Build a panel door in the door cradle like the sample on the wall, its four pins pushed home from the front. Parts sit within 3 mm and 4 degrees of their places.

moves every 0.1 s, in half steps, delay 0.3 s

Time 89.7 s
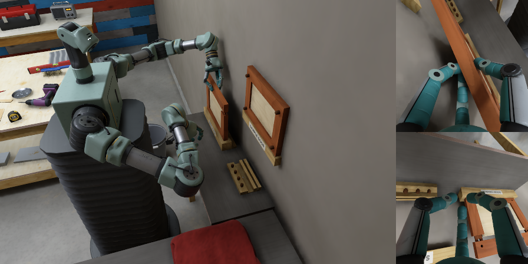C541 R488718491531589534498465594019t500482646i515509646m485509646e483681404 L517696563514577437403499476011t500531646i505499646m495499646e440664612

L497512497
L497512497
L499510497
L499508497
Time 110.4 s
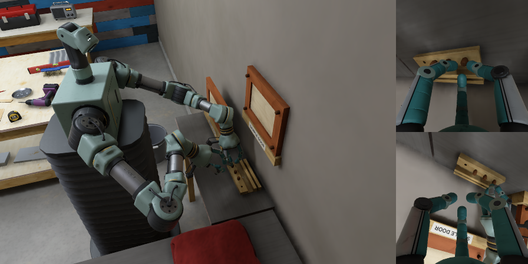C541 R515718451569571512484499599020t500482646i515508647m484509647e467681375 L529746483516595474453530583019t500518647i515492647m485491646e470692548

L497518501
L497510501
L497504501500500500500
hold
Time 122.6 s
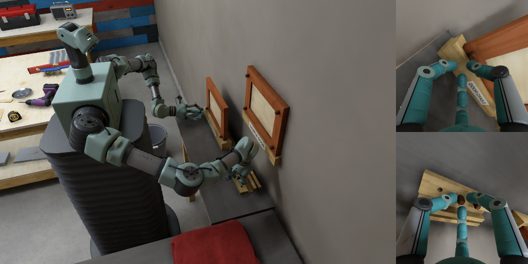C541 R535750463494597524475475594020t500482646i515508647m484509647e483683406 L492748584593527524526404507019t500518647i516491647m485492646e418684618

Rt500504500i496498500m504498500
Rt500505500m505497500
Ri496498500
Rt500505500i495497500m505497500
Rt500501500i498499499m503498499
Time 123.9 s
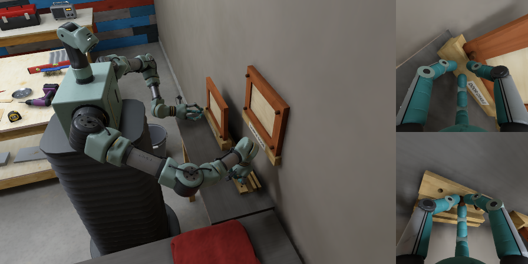C541 R535750463494597524475476594009t500487646i511506646m489506646e483683406 L491748584593527524526404507019t500518647i516491647m485492646e418684618

R493446510493486481500 L476476469421472525500e488460519
R491440522491476470500 L485470462402468532500e486446523
R484432543487460454500 L494466452396464536500
R479424565485448441500 L499466445400462537500
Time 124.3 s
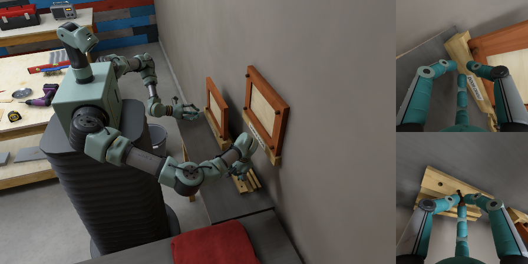C541 R535742464498598521470479593009t500487646i511506646m489506646e484679403 L485746581588542524531413537019t500518647i516491647m485492646e415682619

R474418582483438429500 L502466442409460536500
R470416589485436422500 L505468439420458535500
R465418590488440420500 L505468437429454532500
R461422584490446419500 L507466433435452532500
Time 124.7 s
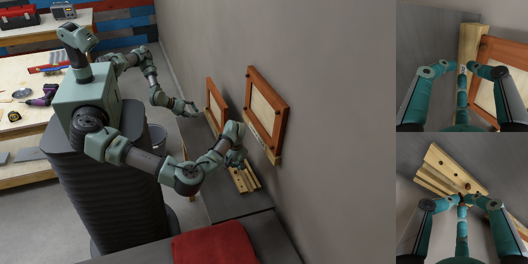C541 R533732471520597517446496584009t500487646i511506646m489506646e484675401 L485743573575565513533446577019t500518647i516491647m485492646e414674623

R455426582494452420500 L508464429437446532500e560484483
R445430581494458420500 L508460429440444531500e566480477
R432434588496462421500 L508460435444442532500e561480480
R417436595496468421500 L507464446449444530500e550482482
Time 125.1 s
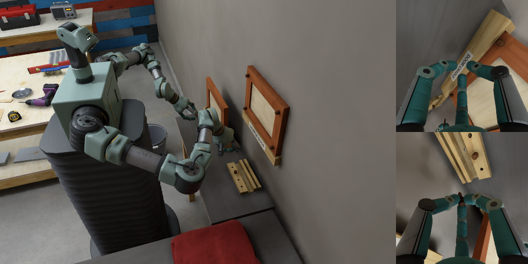C541 R529720485553582522428529563009t500487646i511506646m489506646e485676403 L486739564561579503516484597019t500518647i516491647m485492646e420671621

R403442606495476423500 L504472461454452527500
R397448614496484425500 L502480475462462521500
R402458616495490429500 L500488487474476515500
R419468611496496434500 L499494496484486510500
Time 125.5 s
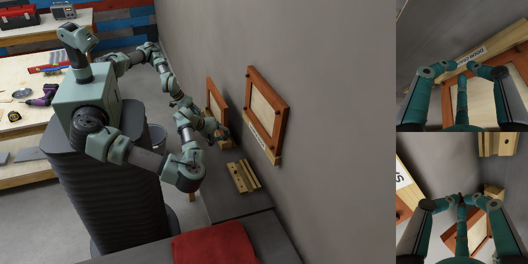C541 R516709502579551533439563548009t500487646i511506646m489506646e484683412 L487734554546588494483516597019t500518647i516491647m485492646e428668619

R453478588494498446500
R488488559496498459500
R517492533497498476500 L499496496
R531496516
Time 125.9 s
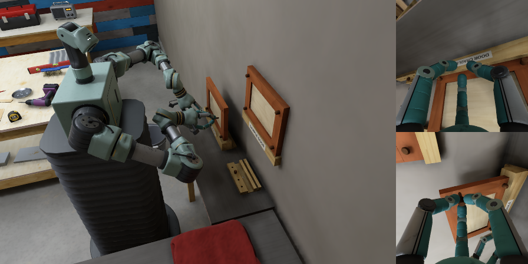C541 R505704518590526535460580545009t500487646i511506646m489506646e481695433 L487733553542590489474523594019t500518647i516491647m485492646e428667619

R529498507499498496500
hold
hold
L496498499
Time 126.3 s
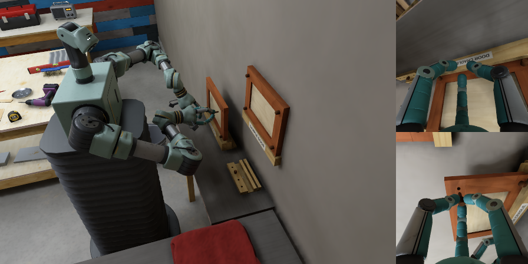C541 R509703522592516535468584543009t500487646i511506646m489506646e482692437 L487733553542590489473524593019t500518647i516491647m485492646e428667619

hold
R499496497
hold
Ri489495494m511492493
hold
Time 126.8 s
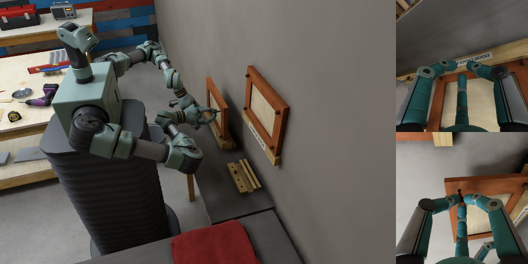C541 R510703522592516536468585543009t500487646i511506646m489506646e483691437 L487733553542590489474524593019t500518647i516491647m485492646e428667619

hold
R501498498t500507496i491496495m510494494
R502500501t500506497i493497496m508495495
R506500502i494497497m507496496
R506500502t500505498
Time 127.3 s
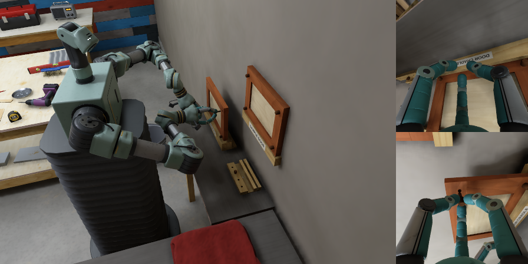C541 R510703523592516536468585543009t500487646i511506646m489506646e483691437 L487733553542590489474524594019t500518647i516491647m485492646e428667619

R508498501i495498498m506496497
R506498500
R506498500t500504498m506497497
R506498500i495498498
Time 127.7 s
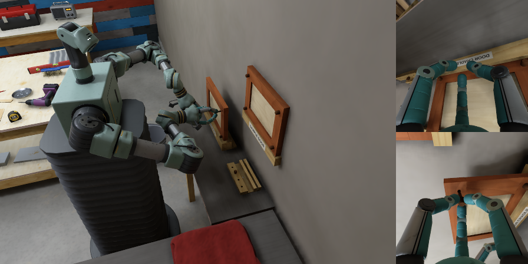C541 R511703523592516536468585543010t500487646i511506646m489506646e483690437 L487733553542590489474524594019t500518647i516491647m485492646e428667619

R508498501
R511496499m505497497
R511496499
R512496502i496498498
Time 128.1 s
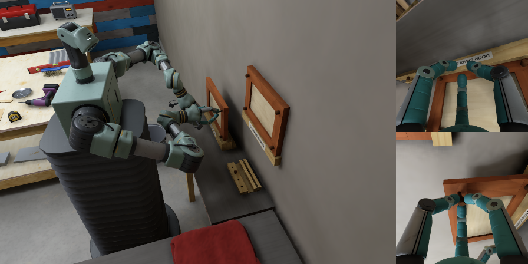C541 R512703523592516536468585543010t500487646i511506646m489506646e483689437 L487733553542590489474524594019t500518647i516491647m485492646e428667619

R512498502
R510498501
R508496501
hold
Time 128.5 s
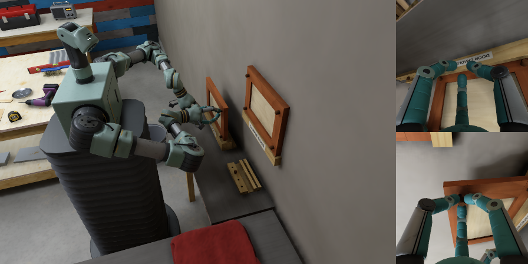C541 R515703524592516536468585543010t500487646i511506646m488506646e484688437 L487733553542590489474524594019t500518647i516491647m485492646e428667619

R503496499
hold
hold
hold
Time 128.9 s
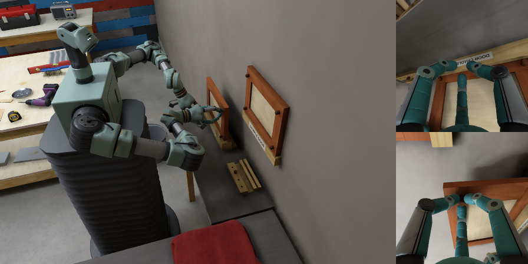C541 R516703524592516536468585543010t500487646i511506646m488506646e484687437 L487733553542590489474524594019t500518647i516491647m485492646e428667619

Rt500503499i497498499m504498499
Rt500501500i499499500m501499500
Rt500499500i501500500m499500500
Rt500498500i502501500m498501500
Rt500498499m498501499
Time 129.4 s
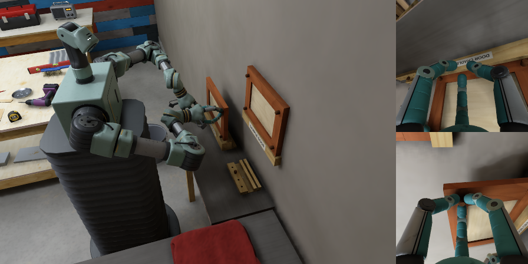C541 R516703524592516536468585543011t500486646i512506646m488507647e484687437 L487733553542590489474524594019t500518647i516491647m485492646e428667619

hold
Rt500499500i501501500m499501500
Rt500499501i501501500
R497498497i501501500
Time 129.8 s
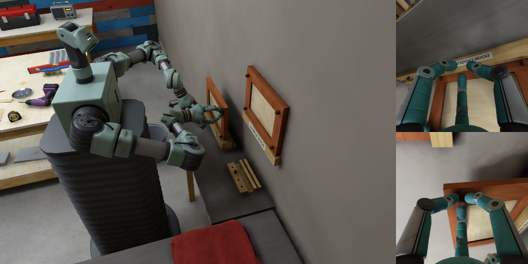C541 R516703524592516536468585543015t500484646i513507647m486507646e484687437 L487733553542590489474524594019t500518647i516491647m485492646e428667619

R490498497i501501500m499501500e501496503
R483498495e499500502
R471498491
R465500491
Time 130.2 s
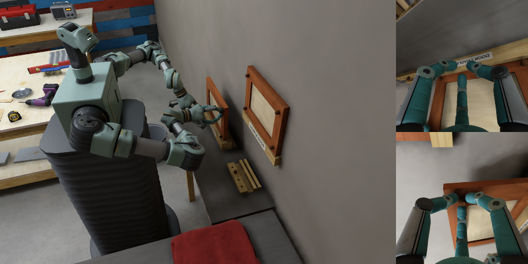C541 R516703524592516536468585543017t500483647i515508647m485508646e484687437 L487733553542590489474524594019t500518647i516491647m485492646e428667619

R466508495
R473516504t500499500
R486520510
R498518512
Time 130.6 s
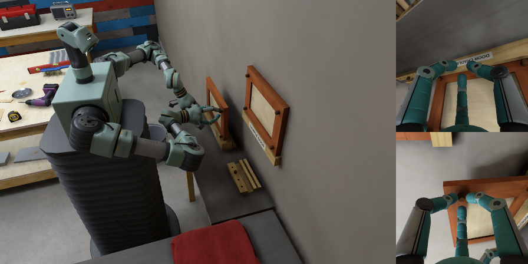C541 R512704523592516536468585543018t500483647i515509647m485509646e483689437 L487733553542590489474524594019t500518647i516491647m485492646e428667619

R508510509
R509504505
R510500501
hold
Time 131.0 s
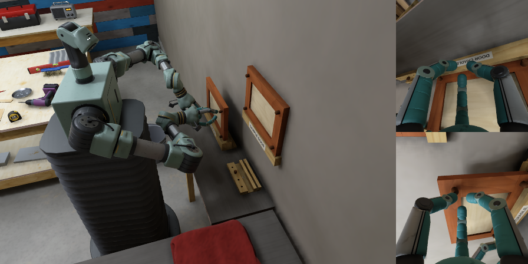C541 R511707525592516536468585543019t500482647i515509647m485509646e482692439 L487733553542590489474524594019t500518647i516491647m485492646e428667619

hold
hold
R497496497
R493496496
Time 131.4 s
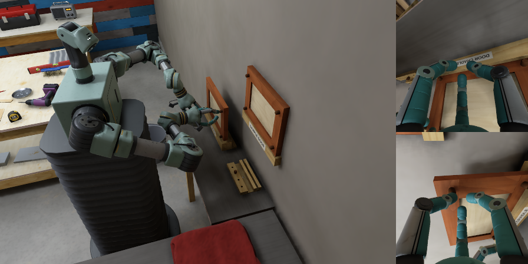C541 R512707526592516536468585543019t500482647i515509647m485509646e482691439 L487733553542590489474524594019t500518647i516491647m485492646e428667619

R489496494
R483498495
R479498493
R479498493
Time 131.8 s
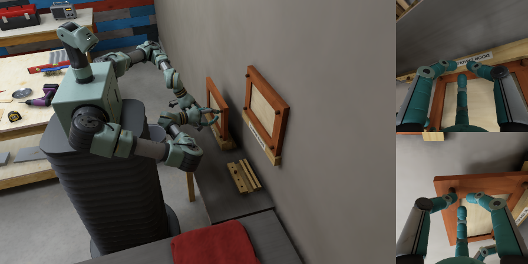C541 R512707525592516536468585543019t500482647i515509647m485509646e482691439 L487733553542590489474524594019t500518647i516491647m485492646e428667619

R483496495
R487496496
R493496496
hold
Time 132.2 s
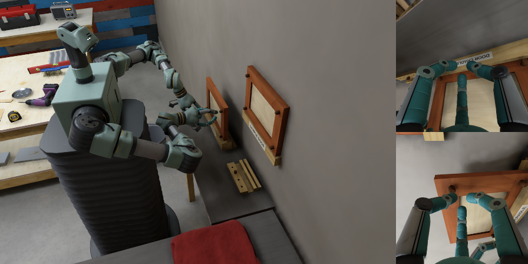C541 R509707525592516536468585543019t500482647i515509647m485509646e481693439 L487733553542590489474524594019t500518647i516491647m485492646e428667619

hold
R478498491
R462498482499500504500e491518495 L500498494
R461498456499496516500e497510463 L506500475501498503500
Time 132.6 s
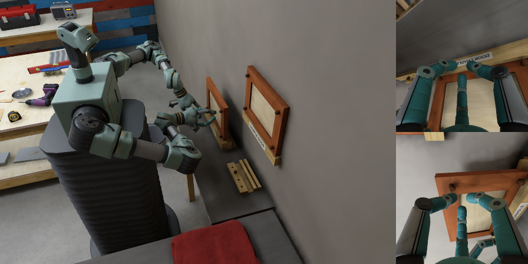C541 R508707525592516536468585543019t500482647i515509647m485509646e481694439 L487733553542590489474524594019t500518647i516491647m485492646e428667619

R477494426500494532500e510488421 L516504450504496508500
R509486387500490546500e525448367 L530514413505496512500
R531480357498490554500e532406328 L546522380505494516500
R543466339493490554500 L559532353505496518500
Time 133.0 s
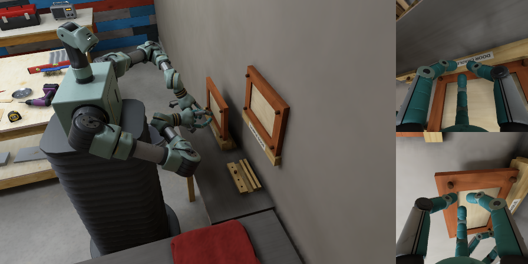C541 R504707520590523537462583542019t500482647i515509647m485509646e480696435 L488733551541591490473523593019t500518647i516491647m485492646e431667617

R540452334488494551500 L570536340503496518500
R529438337484500543500 L576536333498498518500
R517430340480504536500 L582530333495500517500
R510428342477510526500 L590518336490504518500
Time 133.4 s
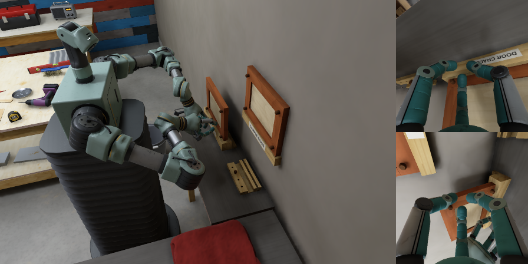C541 R510704494577551540436568536019t500482647i515509647m485509646e484680407 L498739528532595493468517593019t500518647i516491647m485492646e453671600

R508430343475514519500 L596506337488506517500
R508438356475516513500 L598492344484510516500
R507448372476518509500 L595484354482510515500
R508462402479516506500 L589478367479512512500
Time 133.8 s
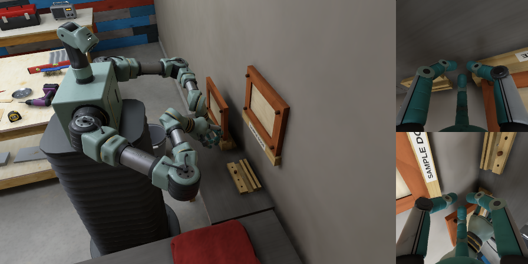C541 R513694469570565529429562532019t500482647i515509647m485509646e480660385 L512743502522597489468518593019t500518647i516491647m485492646e469674575

R505474432482514503500 L579478383479512512500
R504484461489510503500 L565488407480512510500
R500490481 L549502432483510507500
R500494494496504501500 L530520459488508505500
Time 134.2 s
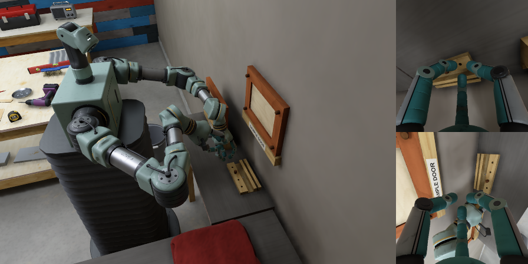C541 R514688452570570516429563531019t500482647i515509647m485509646e473649374 L526740481513597478472525593019t500518647i516491647m485492646e476675552

L514530477
R497496501 L502528492
L498518499
L497508501498500499500
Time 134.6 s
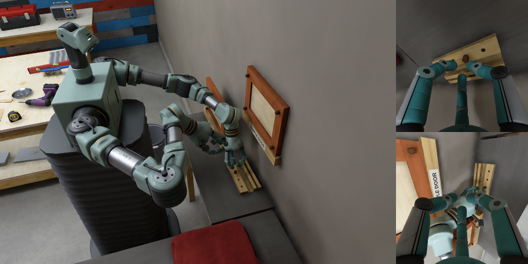C541 R515688451570571513430564531019t500482647i515509647m485509646e473648373 L532742473508595471475530592019t500518647i516491647m485492646e477677540

L497502501
hold
hold
hold
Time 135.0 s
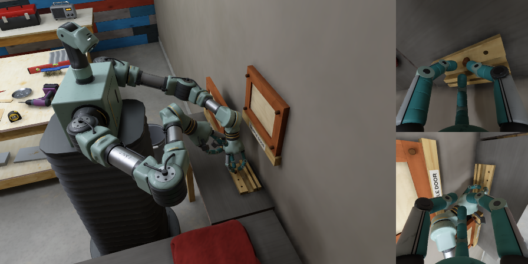C541 R515688450570571513430564531019t500482647i515509647m485509646e473647374 L532745473508595471475531592019t500518647i516491647m485492646e476679539

hold
hold
R496496505 L496496507
R496496507
L496496507
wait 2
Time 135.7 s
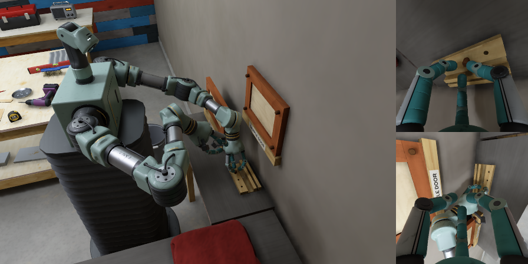C541 R515688451570570513430564531019t500482647i515509647m485509646e473647374 L532745473508595470475531592019t500518647i516491647m485492646e476679539

hold
L496502501
L497508501
L497516501
L497522501
L497522501
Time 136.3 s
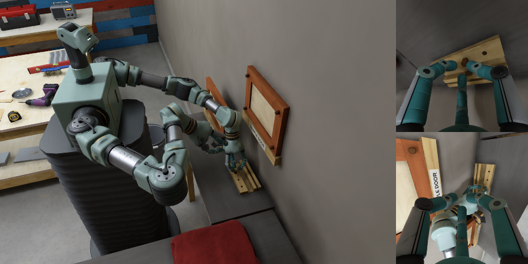C541 R515688451570570513430564531019t500482647i515509647m485509646e474647374 L532745473508595470475531592019t500518647i516491647m485492646e476679539

L497518501
L497510501500500500500
hold
hold
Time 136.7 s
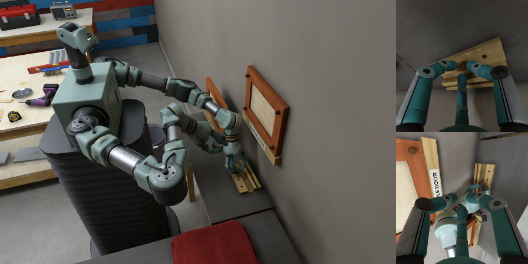C541 R515688451570571513430564531019t500482647i515509647m485509646e474647374 L532749473508595470475531592019t500518647i516491647m485492646e475681538

hold
Lt500496500i496503500m503501501
Lt500495500i495503500m504502501
Lt500495500i495503500m504502500
Lt500495500i494503500m505503500
